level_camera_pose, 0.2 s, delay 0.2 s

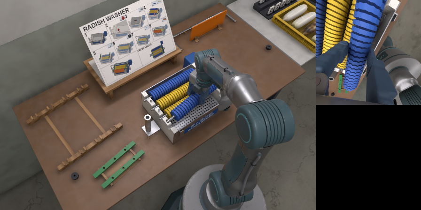R 187 977 615, 5 100 -4, 68 -6 -73, 50. Base. Camera 1172, 0 86 52, 100 0 0
R547744404505600496568494427050 B500500500

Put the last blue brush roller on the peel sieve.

R554747402504600494557492418041
